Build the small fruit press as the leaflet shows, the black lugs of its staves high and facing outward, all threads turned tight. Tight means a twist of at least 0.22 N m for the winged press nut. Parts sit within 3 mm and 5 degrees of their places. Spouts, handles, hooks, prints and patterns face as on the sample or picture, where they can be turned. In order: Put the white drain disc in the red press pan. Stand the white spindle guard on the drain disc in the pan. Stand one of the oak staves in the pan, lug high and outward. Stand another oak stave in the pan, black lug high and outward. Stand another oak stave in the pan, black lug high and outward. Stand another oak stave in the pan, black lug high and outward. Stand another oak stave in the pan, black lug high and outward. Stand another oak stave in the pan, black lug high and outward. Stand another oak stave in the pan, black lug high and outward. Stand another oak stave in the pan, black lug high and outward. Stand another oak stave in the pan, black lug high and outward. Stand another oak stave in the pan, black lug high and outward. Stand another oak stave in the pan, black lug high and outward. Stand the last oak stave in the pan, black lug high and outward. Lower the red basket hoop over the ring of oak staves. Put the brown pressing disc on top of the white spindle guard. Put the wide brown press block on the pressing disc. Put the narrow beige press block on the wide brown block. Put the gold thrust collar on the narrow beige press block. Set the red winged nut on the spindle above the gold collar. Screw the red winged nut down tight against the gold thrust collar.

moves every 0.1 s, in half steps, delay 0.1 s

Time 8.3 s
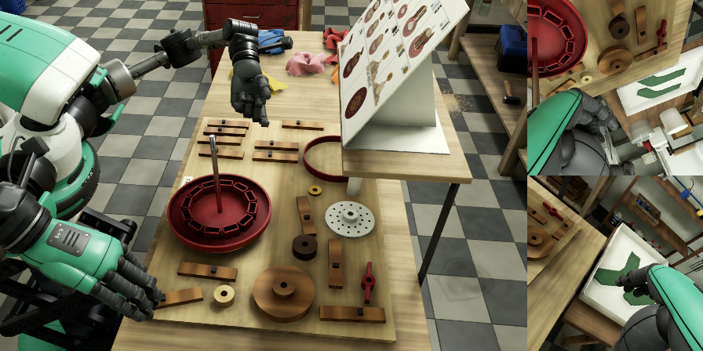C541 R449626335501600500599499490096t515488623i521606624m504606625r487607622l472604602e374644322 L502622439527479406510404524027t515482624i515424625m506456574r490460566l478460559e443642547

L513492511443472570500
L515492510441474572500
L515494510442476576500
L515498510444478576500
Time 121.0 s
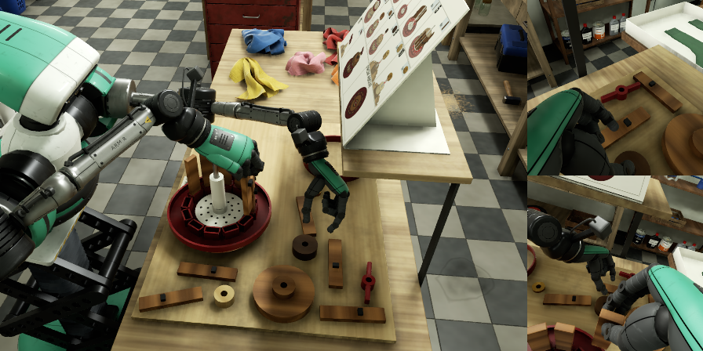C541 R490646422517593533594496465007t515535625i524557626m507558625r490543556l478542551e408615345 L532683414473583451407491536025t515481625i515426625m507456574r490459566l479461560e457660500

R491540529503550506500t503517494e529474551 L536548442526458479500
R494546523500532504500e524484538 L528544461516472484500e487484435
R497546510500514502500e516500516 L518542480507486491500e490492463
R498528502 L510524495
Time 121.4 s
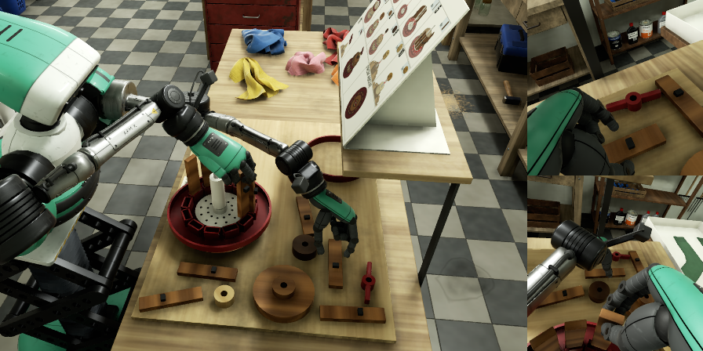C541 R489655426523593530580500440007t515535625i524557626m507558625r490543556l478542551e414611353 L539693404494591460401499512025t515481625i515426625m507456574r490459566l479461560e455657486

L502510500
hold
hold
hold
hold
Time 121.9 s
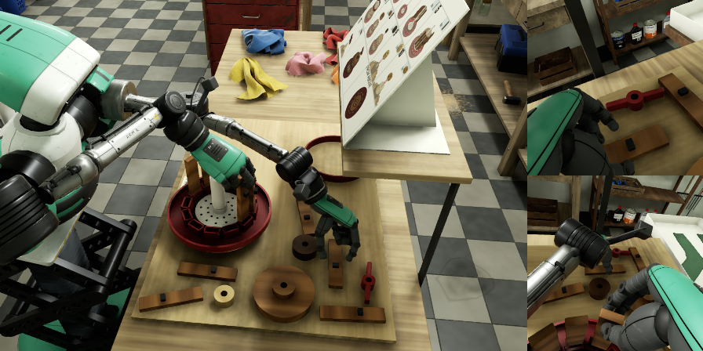C541 R489658427523593530580500439007t515535625i524557626m507558625r490543556l478542551e414611353 L540695404495591460401500511025t515481625i515426625m507456574r490459566l479461560e455656484

Le500492498
Le500480498
Le500472498
Le500470498
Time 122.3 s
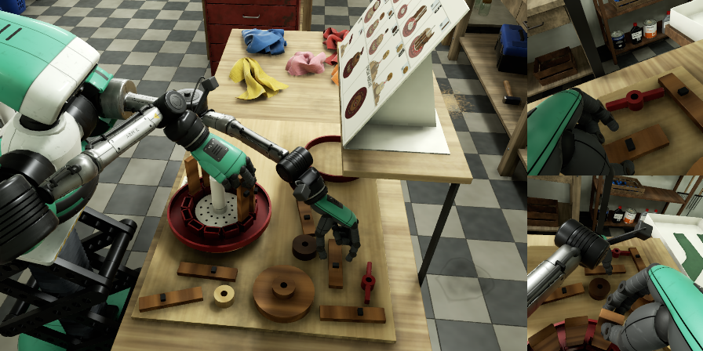C541 R489657427523593530580500439007t515535625i524557626m507558625r490543556l478542551e414611353 L540695404495591460401500511025t515481625i515426625m507456574r490459566l479461560e454654484

Le500470496
Le497472494
R500498500 Le497474490
Le495474488
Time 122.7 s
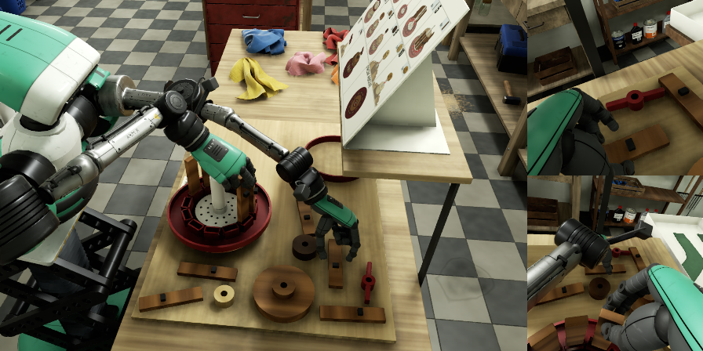C541 R489658427523593530580500439007t515535625i524557626m507558625r490543556l478542551e414611353 L540696404495591460401500511025t515481625i515426625m507456574r490459566l479461560e454649483

L500498502e493476487
Le493478487
Le492480485
Le490482485
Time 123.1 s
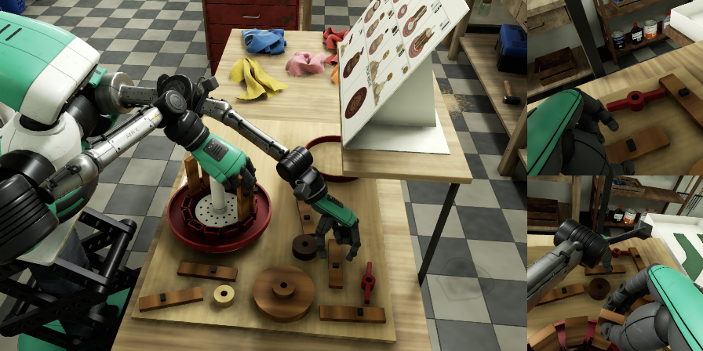C541 R489658427523593530580500439007t515535625i524557626m507558625r490543556l478542551e414611353 L540696404495591460401500511025t515481625i515426625m507456574r490459566l479461560e452643481

Le490482483
L500496500
hold
hold
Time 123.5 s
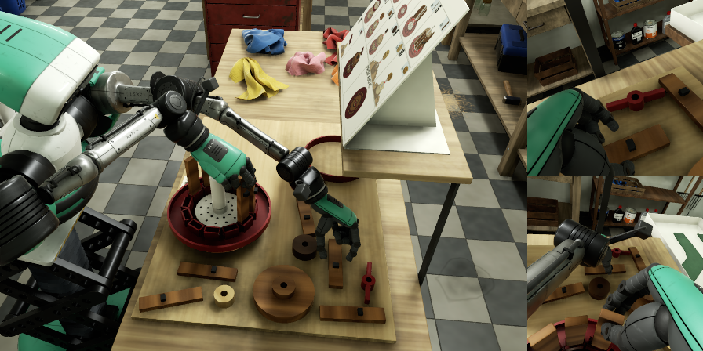C541 R489658427523593530580500439007t515535625i524557626m507558625r490543556l478542551e415612353 L540695404495591460401500511025t515481625i515426625m507456574r490459566l479461560e451640478

hold
hold
R500500500502502498500 L498502500
R502506500504506498500 L500504502
R502510500504508498500 L500504504
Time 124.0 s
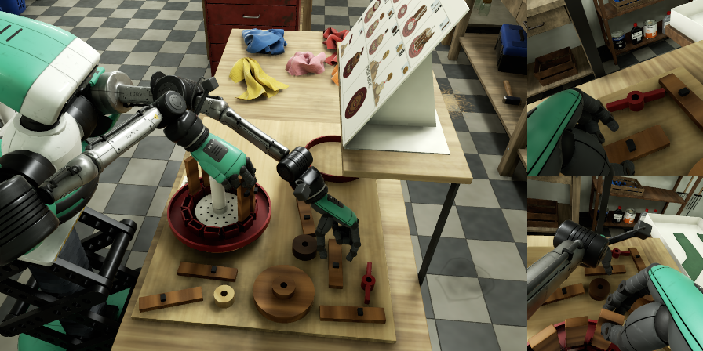C541 R489658427524592530579500439007t515535625i524557626m507558625r490543556l478542551e414612353 L540696404495591460401499512025t515481625i515426625m507456574r490459566l479461560e451640478

R500512500 L500504504
R500510500502502498500 L500504502
R500510500 L500506502
R498510500 L500506500
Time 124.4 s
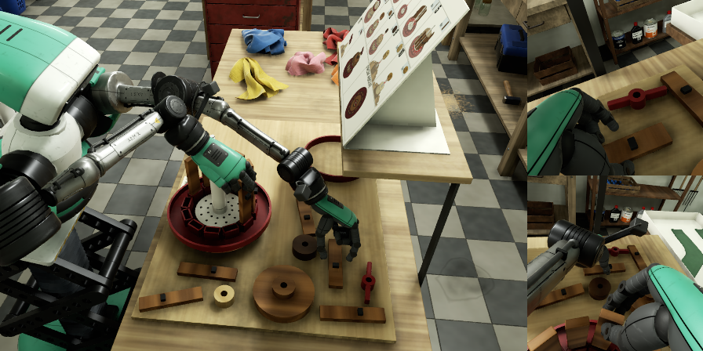C541 R490660427526591531577500436007t515535625i524557626m507558625r490543556l478542551e415612353 L540697405495591460401499511025t515481625i515426625m507456574r490459566l479461560e451641479

R498512500 L500506502
R500510500 L500506500e501506506
R500510500 L498506500e505508508
R498510500 L498506500500498500500e503506506
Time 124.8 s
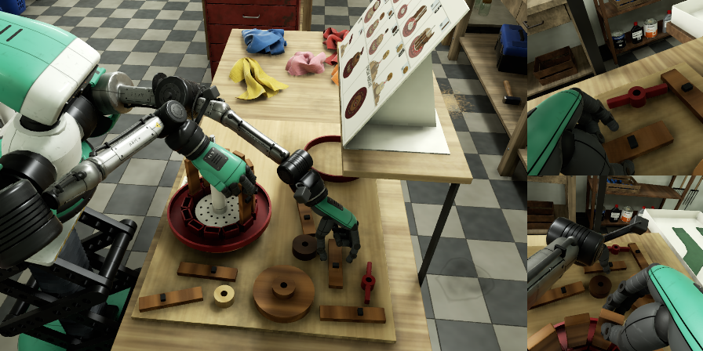C541 R490663427526591531577500436007t515535625i524557626m507558625r490543556l478542551e416613353 L540698405495591460401500512025t515481625i515426625m507456574r490459566l479461560e451642479

R498510500 L500506500e500506504
R498510500 L498506500e502506504
R500512500 L500508500
R500508500 L500504500
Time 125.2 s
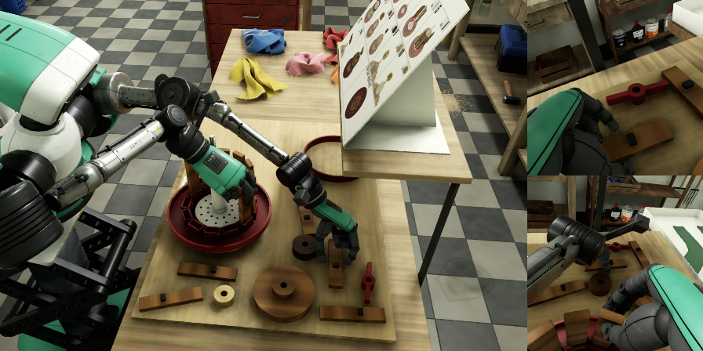C541 R490665427526591531577500436007t515535625i524557626m507558625r490543556l478542551e416613353 L540700405495591460401500511025t515481625i515426625m507456574r490459566l479461560e452643480

L498508500
hold
hold
Rt504517494i498490496m499493497 L500502500
hold
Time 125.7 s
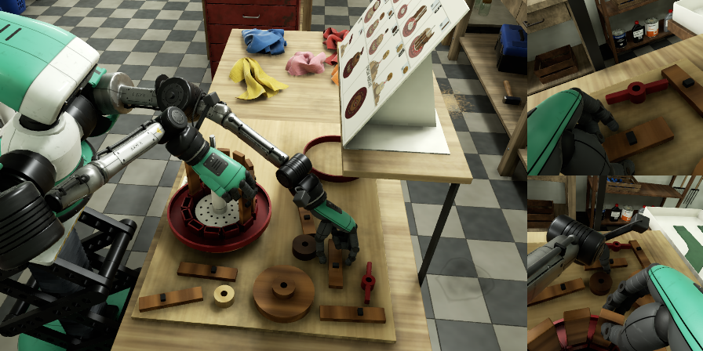C541 R490666427526591531577500436007t515535625i524557626m507558625r490543556l478542551e416614353 L540701405495591460401500511024t516481625i515426625m507456574r490459566l479461560e452644480

hold
Rt502509498i499495499m500496499 Lt499494500i500505500e503506506
Rt499500500i500500501m501500500 L500500500
Rt500499500i500501500m500501500 Li500505500
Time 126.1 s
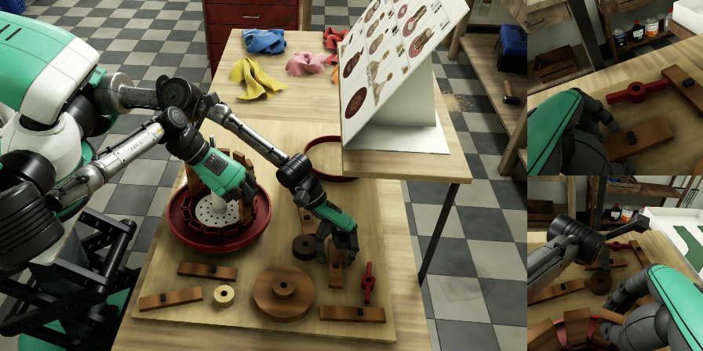C541 R489666427526591531577500436008t516535625i524557626m507558626r490543556l478542551e416614353 L540701405495591460401499511023t516480625i515428625m507456574r490459566l479461560e452644480

Rt500499499i500502499m500502499 L502502500t500493499i500505500
R502494500t500498499i500502499m500502499 Lt500493499i500505500
R500484500t500498500i500503500m500503500 Li500505500
R500472502t500492500i500509500m500508500r500498504l501498503 L500502498t499499500i500501500
